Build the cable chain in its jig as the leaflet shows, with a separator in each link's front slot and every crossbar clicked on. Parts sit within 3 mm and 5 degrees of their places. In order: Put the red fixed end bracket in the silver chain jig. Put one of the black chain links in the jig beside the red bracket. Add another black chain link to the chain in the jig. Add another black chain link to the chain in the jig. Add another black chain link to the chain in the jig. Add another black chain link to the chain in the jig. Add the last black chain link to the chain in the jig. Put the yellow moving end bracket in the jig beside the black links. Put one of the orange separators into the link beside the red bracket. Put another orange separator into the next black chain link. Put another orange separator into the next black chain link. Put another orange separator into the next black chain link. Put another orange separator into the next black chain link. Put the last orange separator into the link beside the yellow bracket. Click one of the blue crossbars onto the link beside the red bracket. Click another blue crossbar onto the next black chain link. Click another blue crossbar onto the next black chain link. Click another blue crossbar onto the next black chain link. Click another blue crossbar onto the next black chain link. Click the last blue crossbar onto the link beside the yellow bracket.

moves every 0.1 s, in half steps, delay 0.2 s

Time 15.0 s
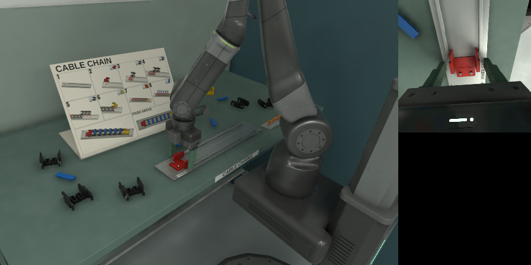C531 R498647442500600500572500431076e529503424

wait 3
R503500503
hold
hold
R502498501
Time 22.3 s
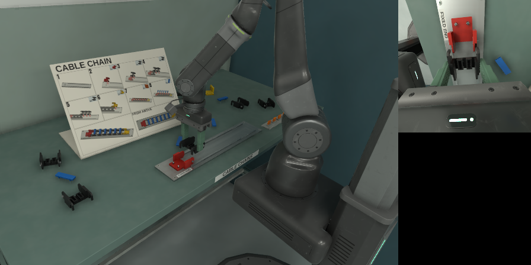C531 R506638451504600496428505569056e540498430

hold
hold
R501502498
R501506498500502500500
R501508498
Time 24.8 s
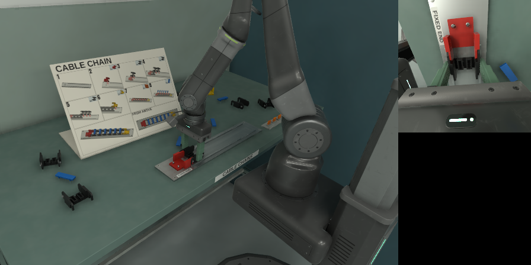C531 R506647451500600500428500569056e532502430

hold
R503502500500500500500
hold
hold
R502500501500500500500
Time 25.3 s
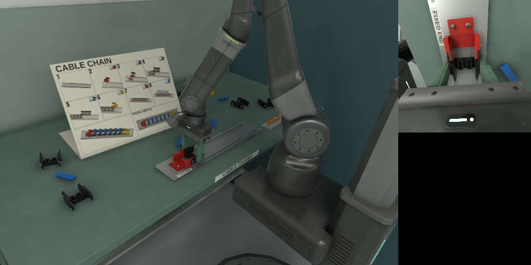C531 R506647451500600500428500569056e532502430

hold
hold
hold
R501500498500500500520
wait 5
R502498501
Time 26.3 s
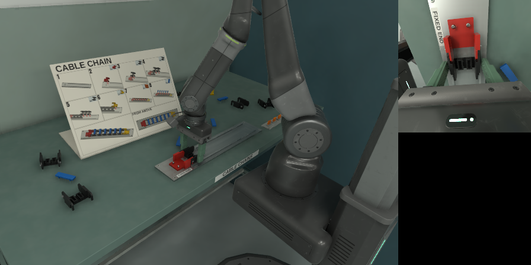C531 R506647450500600500428500569076e531502430

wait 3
R503492500
R503482500
R500462497500502500500
R491448495500506500500
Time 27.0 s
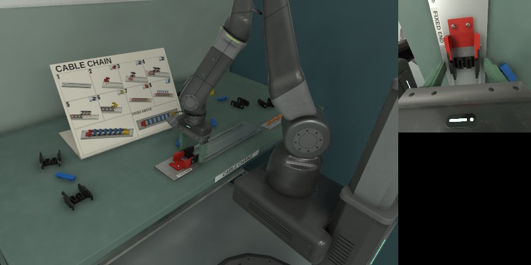C531 R506645450500600500428500569076e534501430

R477442484500514500500
R459448471500524500500
R436460455500536500500
R420476443500546500500
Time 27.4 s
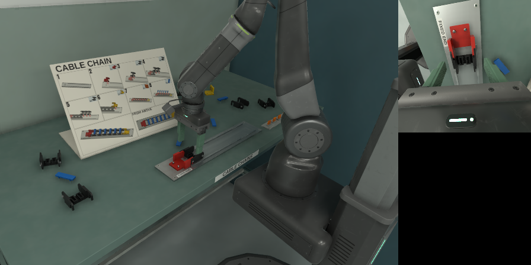C531 R501634447500600500436500577076e544496426

R408488436500552500500
R403496435500556500500
R402500433500558500500
R403500432499558502500
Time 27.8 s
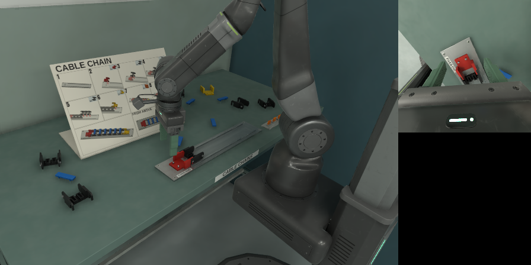C531 R482630434500600501468500595076e537499420

R403500432499556502500
R403500432499556502500
R403504432499556502500
R405510433499556502500
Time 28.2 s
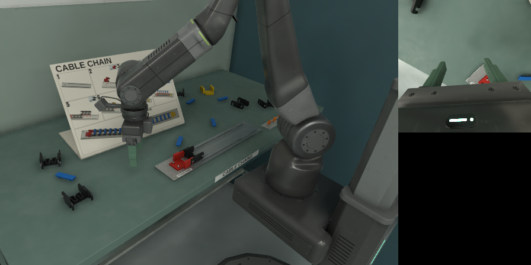C531 R461630419500600501510499600076e525505413

R408518436499556502500
R414524441499556502500
R427524450499548502500
R444522461499540502500
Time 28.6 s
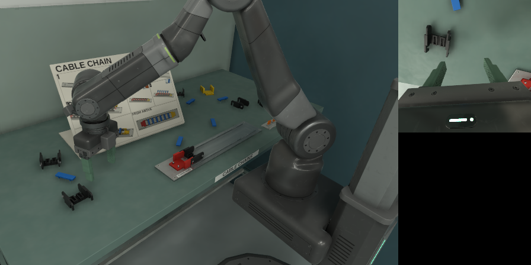C531 R439635403501600500553499585076e512516405

R464514475499528502500
R479508485499516502500
R491502492500508500500
hold
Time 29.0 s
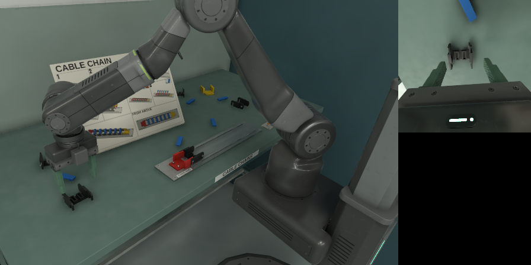C531 R432638398500600500567500574076e505522402

hold
hold
R500506500
R498512499499498502500
R498520499
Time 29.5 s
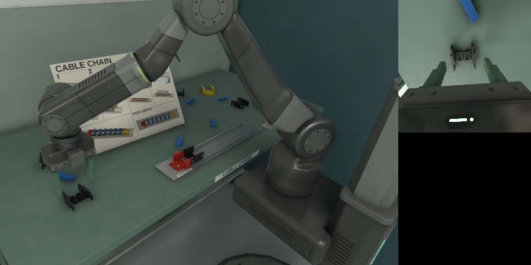C531 R431638398501600500568499573076e504523401

R500526500
R503532500
R503532500
R503524500
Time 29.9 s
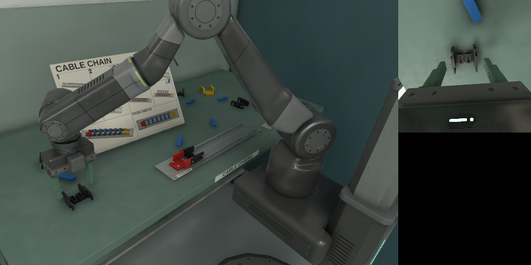C531 R431643398500600500568500574076e502526401

R502516501
hold
hold
R503498500502500501460
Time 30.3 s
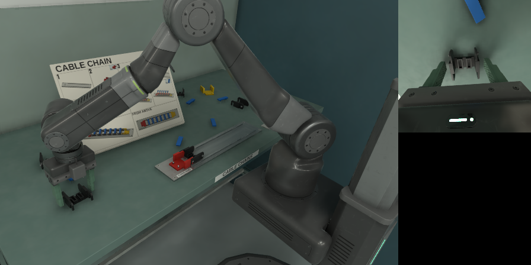C531 R431648398500600500568500574076e500528400

R503498500502500501460
R503498500500500500460
hold
R502500501500500500460
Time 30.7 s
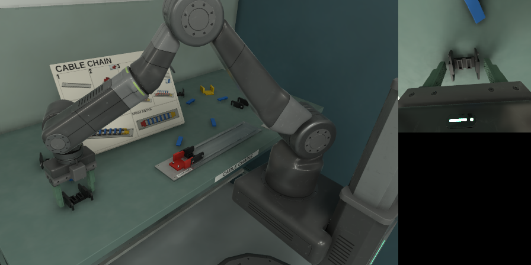C531 R431648397500600500568500574070e500528400

R502498501500500500490
R503498500500500500490
R503500500500500500490
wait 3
R502498501
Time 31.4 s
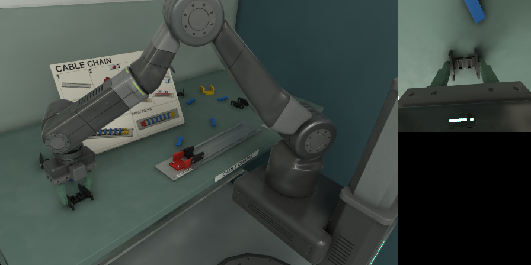C531 R431648398500600500568500574056e500528400

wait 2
R503490500
R503478500
R506460502500502500500
R509446508500504500500
R527440520500514500500
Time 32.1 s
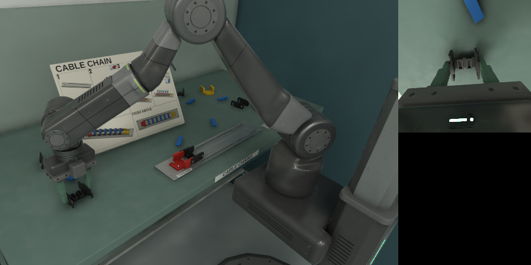C531 R431644398500600500568500573056e502526401

R547442534500524500500
R571452552501536498500
R591466566501546498500
R602482575501554498500
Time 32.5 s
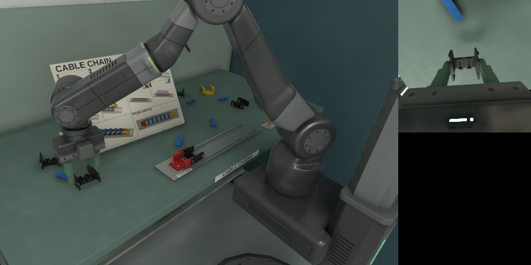C531 R443631407500600500582499557056e512515406

R606492576501556498500
R608498577501556496500
R608498577501556496500
R608498577500556497500
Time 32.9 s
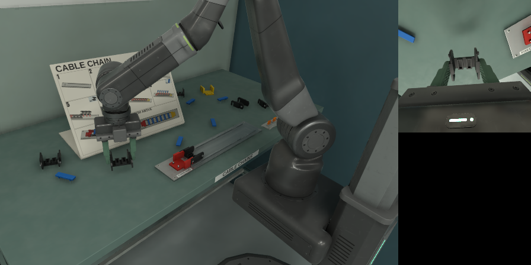C531 R462630421502600500597498525056e525505414

R609498578501556498500
R608498580501556498500
R606498579500556497500
R606500576500556497500
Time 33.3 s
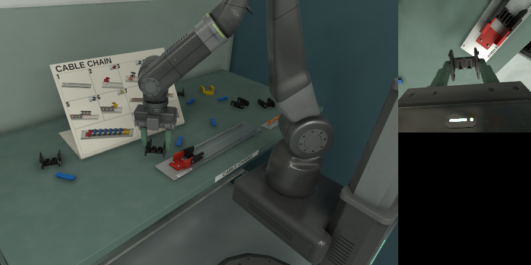C531 R485630438503600499598497483056e538498422

R601502572501554496500
R588506563501550496500
R571512552501544498500
R552522538501534498500
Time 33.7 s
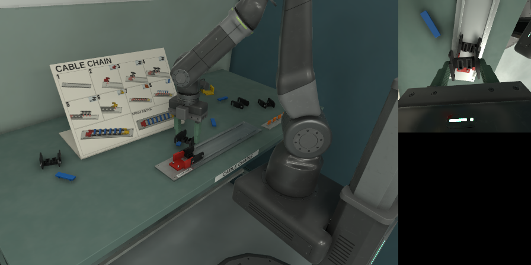C531 R506631453504600497584495446056e548495429

R535528527500522500500
R518528515500512500500
R506524505
R502516501
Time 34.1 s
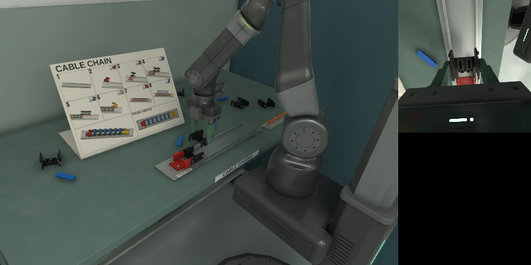C531 R514636459503600496572495431056e546496433

R500510500
hold
hold
hold
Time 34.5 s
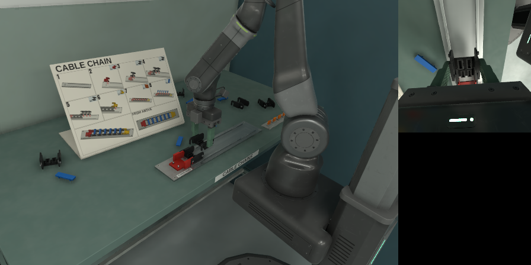C531 R514639459503600496572495431056e543497434

R501502498
R501506498
R503508500
R503506500
R504504498
R503502497
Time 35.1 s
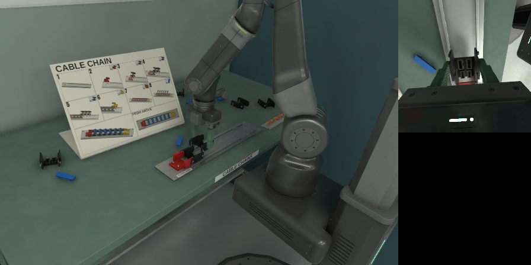C531 R514640459503600496572495431056e541498435

R501504498
R500508500
R502510501
R502510501
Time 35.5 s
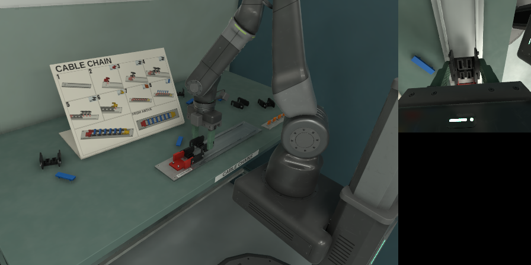C531 R514641459503600496572495431056e540499435

R501510498
R501510498
R503510500
R502508501
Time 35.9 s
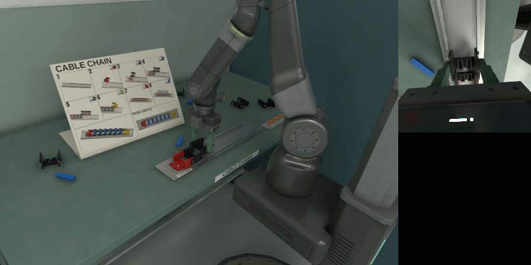C531 R514643459504600496572495431056e537500436

R500506500
R499504502
hold
R500502503502502501500
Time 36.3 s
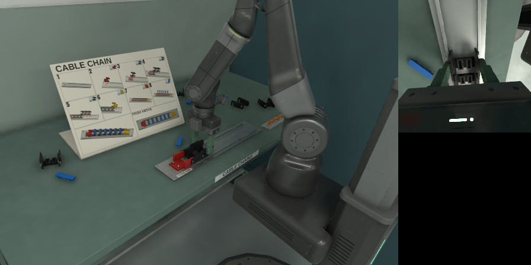C531 R514645459503600496572495431056e535501436

R500504500505502504500
R501506498506500505500
R501506498506500505500
R503504500
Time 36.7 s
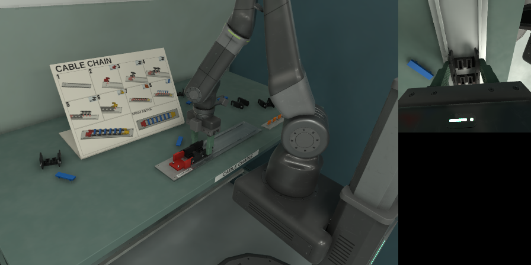C531 R514646459502600498572497430056e535501436

hold
hold
R501502498500500500520
hold
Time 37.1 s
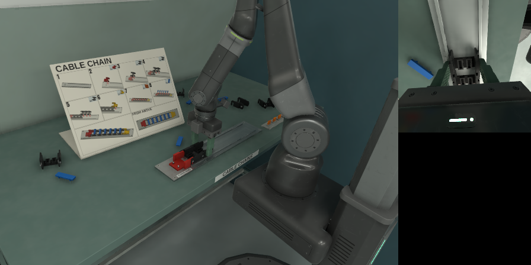C531 R514647459500600500572500430056e534501436

hold
hold
hold
hold
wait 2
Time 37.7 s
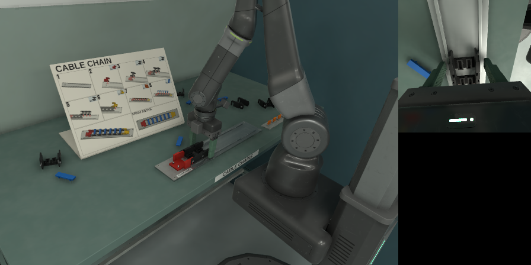C531 R514647459500600500572500430076e534501436

R502490501
R503478503
R505462504
R507448511500504500500
R514444530500512500500
R523448551500522500500
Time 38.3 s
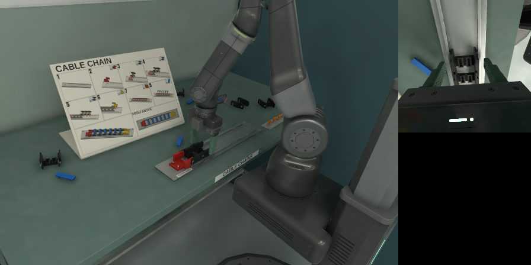C531 R514641460500600500572500430076e543497434

R535460576500532500500
R545474595500540500500
R549488609500544500500
R551496616501546498500
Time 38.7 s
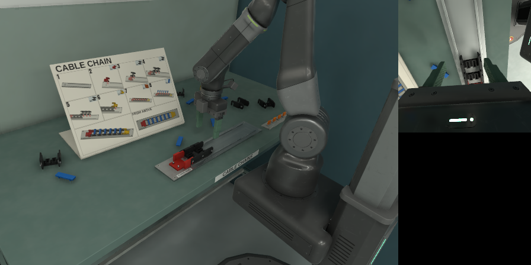C531 R520631472500600500557500418076e554494437

R554500619501548498500
R556502617501550498500
R554502619501548498500
R553502617501548498500
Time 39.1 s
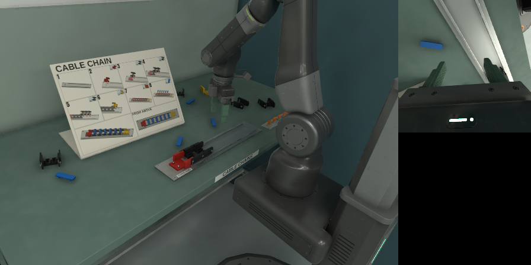C531 R531630497499600499526499403076e555497450

R553500617501548498500
R553502617501548498500
R556506617501548498500
R554512616503548497500
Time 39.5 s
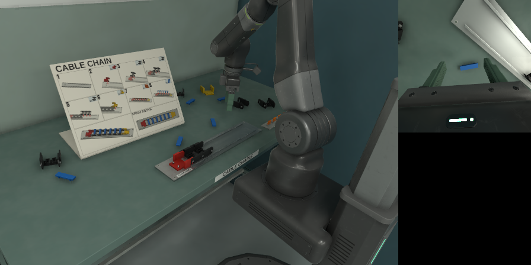C531 R542630522499600499491499400076e557502466

R552520612503548497500
R548526605501548498500
R539526587502542501500
R530524567503534500500
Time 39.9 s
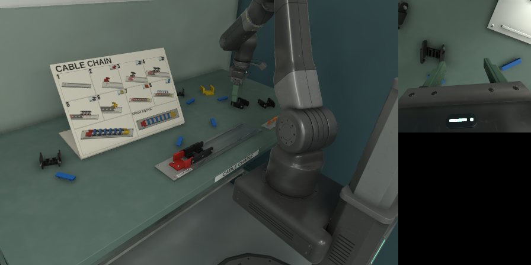C531 R553633547500600499456499410076e559511483

R521516544501524498500
R512510526501514498500
R505504512
hold
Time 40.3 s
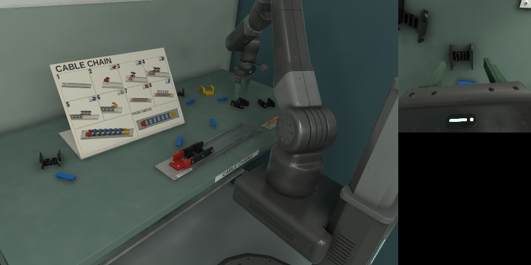C531 R559638560500600499437499422076e561518491

R500498497
hold
hold
hold
R498498496
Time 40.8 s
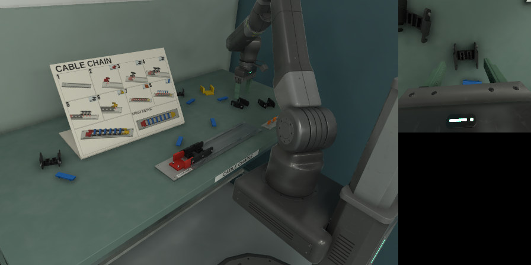C531 R559638561500600500436500423076e561518492

R497496495
hold
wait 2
R501504496500502500500
R500512494
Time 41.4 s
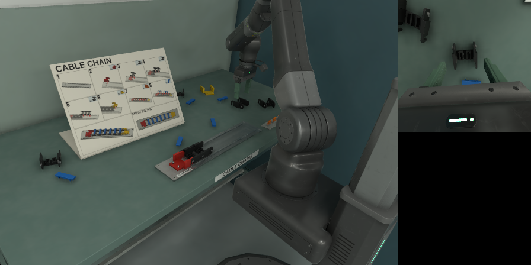C531 R559638561500600500436500423076e561518491

R500520494
R501526496
R501532496
R500532497
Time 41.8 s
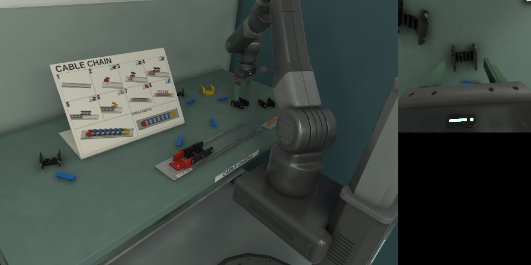C531 R559641560500600500436500423076e560519493

R498524499
R500516497
hold
hold
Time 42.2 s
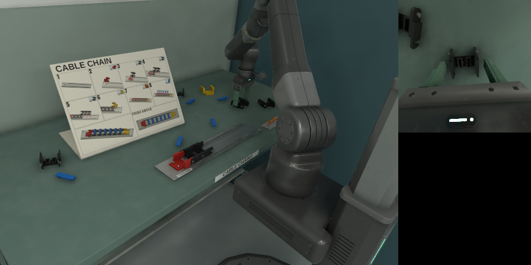C531 R559647560500600500436500423076e559522496

hold
R500498497500502500460
R500498497500502500460
R500498497500500500460
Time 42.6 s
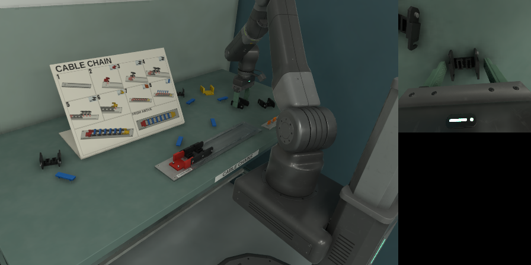C531 R559648560500600500435500424076e559522496

R500498497500500500460
R500498497500500500490
R501498498502500501490
R501498498502500501490
